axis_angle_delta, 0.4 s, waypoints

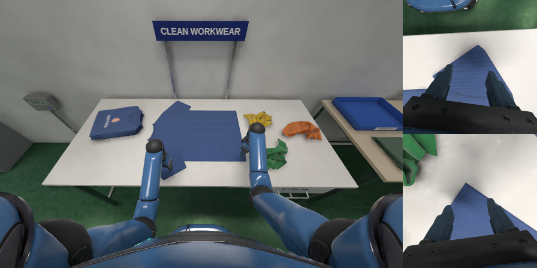R 558 -276 911, 0 0 -100, -71 71 0, 62. L 450 208 917, 0 0 -100, 24 97 0, 62. Base. Head 0 52. Camera 105 0 1676, 62 0 -79, 0 -100 0

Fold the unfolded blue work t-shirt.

right position: 1.0 0.4 -7.6; rotation: 0.46 -0.38 -0.80 0.1
left position: 0.1 1.4 -8.2; rotation: -0.05 -1.00 0.04 0.4
base: 0.0 0.0 0.0
